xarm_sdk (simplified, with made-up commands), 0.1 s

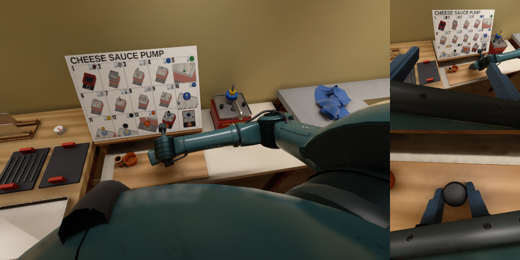R 451 -67 43, 42 -1 -91, -2 -100 1, 36. L 292 295 532, 72 -56 -40, -63 -78 -6, 110. Base. Head -25 52. Camera 97 -32 643, 56 -26 -79, -42 -91 0
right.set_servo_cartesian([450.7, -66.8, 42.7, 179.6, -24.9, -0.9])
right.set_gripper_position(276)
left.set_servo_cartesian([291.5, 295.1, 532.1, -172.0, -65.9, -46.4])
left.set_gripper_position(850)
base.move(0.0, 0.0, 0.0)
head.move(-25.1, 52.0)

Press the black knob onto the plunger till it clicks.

right.set_servo_cartesian([451.2, -84.6, 78.7, 179.6, -24.9, -2.4])
right.set_gripper_position(202)
